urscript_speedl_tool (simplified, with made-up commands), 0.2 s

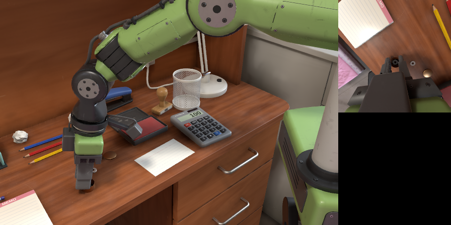R -176 495 540, -20 98 -6, -26 1 97, 24. Camera 1285, 0 53 85, 100 0 0

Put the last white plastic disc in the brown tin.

speedl(in_tool([0.000, 0.022, -0.024, 0.00, 0.00, 0.00]), a=5)
rq_move(172)
